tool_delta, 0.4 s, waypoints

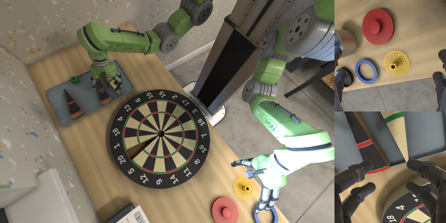R -220 644 360, -7 99 -12, 97 10 24, 45, tips 18 -31 147, 18 31 147, -18 31 146, -18 -31 146. L 320 572 -39, -9 92 -38, -19 35 91, 126, tips 18 74 147, 18 -74 147, -18 -74 147, -18 74 147. Base. Camera 741, 6 93 36, 100 -7 0

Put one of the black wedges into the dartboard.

R558438514487509461501t500500500i500501501m500500501r500499501 L500500500500500500500 B500500500
